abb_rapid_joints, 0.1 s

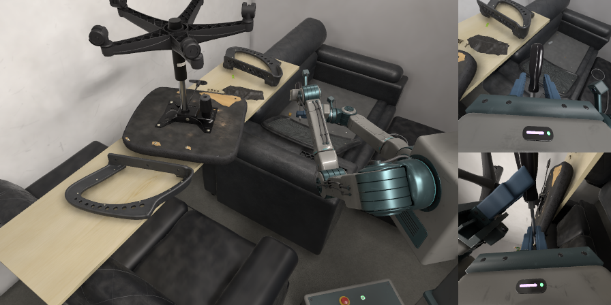R joints 45 -16 38 83 -63 -30, 764 157 916, 25 97 1, 37 -9 -93, 5. L joints 39 -8 78 1 -65 -11, 837 135 956, 78 -16 -61, -21 -98 -2, 37. Torso joints 742. Camera -366 684 1865, 70 -13 -70, -19 -98 0
T_ROB_R: MoveAbsJ [44.8,-16.0,37.8,82.6,-63.0,-29.8], vmax, fine, tool0;
T_ROB_R: g_MoveTo 5.0;
T_ROB_L: MoveAbsJ [39.2,-8.3,77.8,1.1,-64.9,-10.9], vmax, fine, tool0;
T_ROB_L: g_MoveTo 36.6;
Set_torso [741.6];

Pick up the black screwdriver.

T_ROB_R: g_MoveTo 0.2;
T_ROB_L: MoveAbsJ [39.1,-8.3,77.9,1.1,-64.9,-10.8], vmax, fine, tool0;
T_ROB_L: g_MoveTo 49.7;
